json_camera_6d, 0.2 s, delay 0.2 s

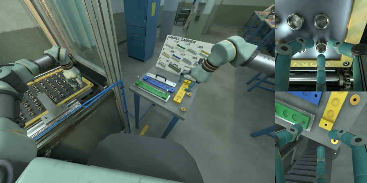R 289 -33 537, -15 49 86, 67 69 -28, 48, tips 0 -47 147, 21 12 147, -21 12 147. L -443 -52 695, 0 68 73, 11 -73 67, 32, tips 0 24 147, 21 -12 146, -21 -12 146. Base. Head 8 47. Camera 532, 0 -68 -74
{"right": {"position": [0.289, -0.033, 0.537], "rotation": [0.731, -0.529, 0.432, 0.665, 0.693, -0.278], "gripper": 0.048, "thumb": [0.000, -0.047, 0.147], "index": [0.021, 0.012, 0.147], "middle": [-0.021, 0.012, 0.147]}, "left": {"position": [-0.443, -0.052, 0.695], "rotation": [-0.993, -0.084, 0.077, 0.114, -0.729, 0.675], "gripper": 0.032, "thumb": [0.000, 0.024, 0.147], "index": [0.021, -0.012, 0.146], "middle": [-0.021, -0.012, 0.146]}, "base": [0.000, 0.000, 0.000], "head": [0.140, 0.821]}

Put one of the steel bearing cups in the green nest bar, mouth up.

{"right": {"position": [0.289, -0.033, 0.537], "rotation": [0.731, -0.529, 0.432, 0.665, 0.693, -0.277], "gripper": 0.048, "thumb": [0.000, -0.047, 0.147], "index": [0.022, 0.012, 0.146], "middle": [-0.022, 0.013, 0.147]}, "left": {"position": [-0.443, -0.051, 0.698], "rotation": [-0.993, -0.084, 0.077, 0.114, -0.730, 0.674], "gripper": 0.027, "thumb": [0.000, 0.018, 0.147], "index": [0.017, -0.010, 0.147], "middle": [-0.017, -0.010, 0.147]}, "base": [0.000, 0.000, 0.000], "head": [0.138, 0.821]}
